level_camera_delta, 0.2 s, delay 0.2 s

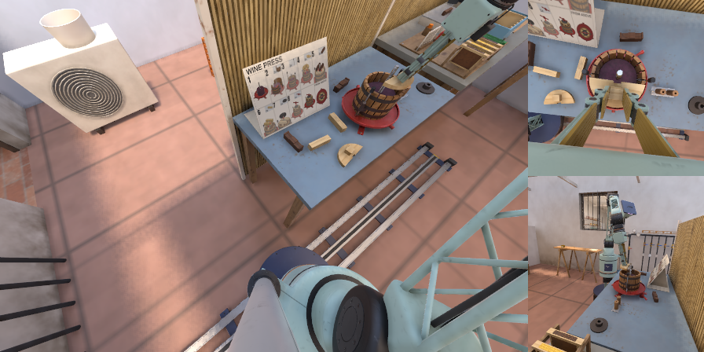R 563 437 660, -15 97 18, 82 2 58, 32. Base. Head 31 64. Camera 1445, 0 90 44, 100 0 0

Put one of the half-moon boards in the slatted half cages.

R502517501502498499489 B500500500
